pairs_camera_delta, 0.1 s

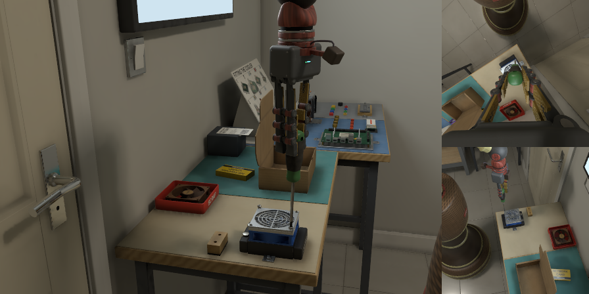R 137 -11 856, 2 95 31, -72 23 -66, 31. Camera 506, -3 -95 -30

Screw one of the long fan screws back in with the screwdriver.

position x=+0 y=+3 z=+1 rotation rx=+0.9 ry=+27.6 rz=+8.7 grip=-12
